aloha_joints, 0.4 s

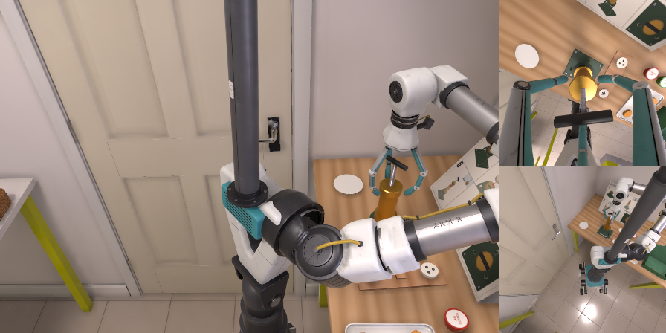R joints 128 42 -101 115 -62 91 21, 376 -90 213, 0 0 -100, -64 -77 0, 70, tips 0 -41 200, 36 20 199, -36 21 199. Torso joints 326. Base. Camera -338 -556 985, 40 65 -65, 81 -58 -7
[2.229, 0.730, -1.755, 2.011, -1.079, 1.589, 0.367, 0.40, 0.000, -0.041, 0.200, 0.036, 0.020, 0.199, -0.036, 0.021, 0.199, 0.326, 0.000, 0.000, 0.000]

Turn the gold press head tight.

[2.102, 0.731, -1.602, 2.005, -1.133, 1.679, -0.664, 0.40, 0.000, -0.041, 0.200, 0.036, 0.020, 0.199, -0.036, 0.020, 0.199, 0.325, 0.000, 0.000, 0.000]
